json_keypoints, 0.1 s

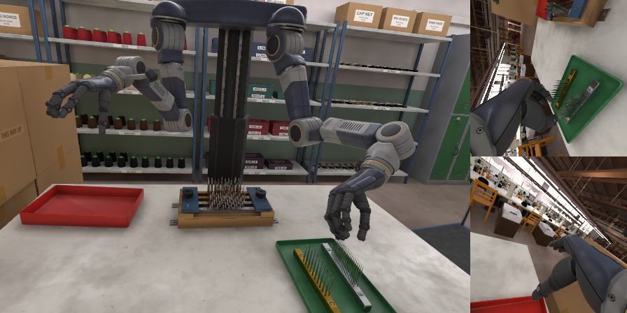R 535 -211 263, 50 0 -87, 86 -16 49, 96, tips 15 -12 123, 21 106 124, 4 106 125, -13 107 122, -28 104 102. L 554 415 108, 56 14 -82, -25 97 0, 30, tips 15 -25 124, 21 -69 125, 4 -69 125, -12 -70 122, -28 -72 109. Base. Camera 1058 249 417, -93 -17 -33, -20 98 8
{"right": {"points": [475.4, -211.7, 366.6, 485.7, -202.4, 234.0, 584.9, -220.6, 291.2], "thumb": [14.9, -12.0, 123.1], "index": [21.1, 105.7, 124.2], "middle": [4.0, 106.3, 125.3], "ring": [-12.5, 106.7, 121.6], "little": [-28.1, 104.4, 102.2]}, "left": {"points": [487.2, 398.6, 206.3, 547.8, 439.2, 107.9, 560.0, 391.0, 108.1], "thumb": [15.0, -24.5, 124.5], "index": [21.0, -69.2, 125.5], "middle": [4.1, -69.2, 125.4], "ring": [-12.5, -70.1, 121.6], "little": [-27.7, -72.0, 109.4]}, "base": [0.0, 0.0, 0.000]}

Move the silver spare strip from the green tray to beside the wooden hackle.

{"right": {"points": [475.4, -211.7, 366.6, 485.8, -202.4, 234.1, 585.0, -220.6, 291.3]}, "left": {"points": [487.1, 399.8, 193.4, 548.0, 439.1, 94.5, 560.2, 390.8, 95.4], "thumb": [15.1, -24.2, 124.5], "index": [20.9, -68.5, 125.7], "middle": [4.1, -69.1, 125.4], "ring": [-12.5, -70.0, 121.7], "little": [-27.6, -71.9, 109.4]}}
